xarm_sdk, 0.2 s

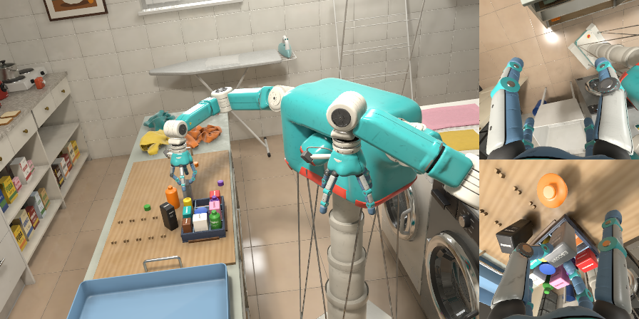R 410 -455 152, 8 14 -99, -87 50 0, 26, tips 0 -21 123, 85 0 118, 0 19 123, -76 0 122. L 328 321 422, 0 0 -100, 0 -100 0, 126, tips 0 73 123, 73 0 123, 0 -73 123, -73 0 123. Base. Camera 935 913 996, -44 -76 -47, -83 55 -12
right.set_servo_cartesian([410.5, -455.2, 152.1, 180.0, 9.5, -119.7])
right.set_gripper_position(178)
right.move_thumb(0.0, -21.0, 122.8)
right.move_index(85.0, 0.0, 117.5)
right.move_middle(0.0, 18.9, 122.6)
right.move_ring(-76.2, 0.0, 121.9)
left.set_servo_cartesian([327.5, 321.1, 422.3, 180.0, 0.0, 0.0])
left.set_gripper_position(850)
left.move_thumb(0.0, 72.7, 123.1)
left.move_index(72.8, 0.0, 123.1)
left.move_middle(0.0, -72.8, 123.1)
left.move_ring(-72.8, 0.0, 123.1)
base.move(0.0, 0.0, 0.0)

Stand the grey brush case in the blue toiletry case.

right.set_servo_cartesian([414.8, -446.0, 147.8, 179.4, 9.6, -120.3])
right.set_gripper_position(81)
right.move_thumb(0.0, -7.8, 116.0)
right.move_index(85.0, 0.0, 117.6)
right.move_middle(0.0, 0.6, 113.3)
right.move_ring(-76.1, 0.0, 122.0)
left.set_servo_cartesian([327.2, 321.0, 422.4, 180.0, 0.1, 0.0])
base.move(0.2, 0.0, 0.0)
